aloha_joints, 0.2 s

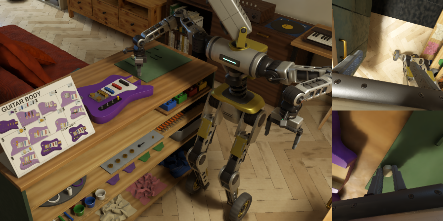R joints 82 125 -104 107 -92 69 30, 150 -579 27, 0 0 -100, -74 -68 0, 21. L joints -16 111 22 99 111 -92 17, 379 431 236, 0 0 -100, 0 -100 0, 110. Torso joints 427. Base. Camera 1570 802 1189, -63 -51 -59, -65 76 4
[-0.271, 1.943, 0.392, 1.735, 1.940, -1.607, 0.295, 1.00, 1.435, 2.174, -1.808, 1.873, -1.601, 1.213, 0.523, 0.19, 0.427, 0.000, 0.000, 0.000]

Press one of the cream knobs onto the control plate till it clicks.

[-0.271, 1.943, 0.392, 1.735, 1.940, -1.607, 0.294, 1.00, 1.420, 2.192, -1.738, 1.892, -1.578, 1.266, 0.521, 0.00, 0.427, 0.000, 0.000, 0.000]
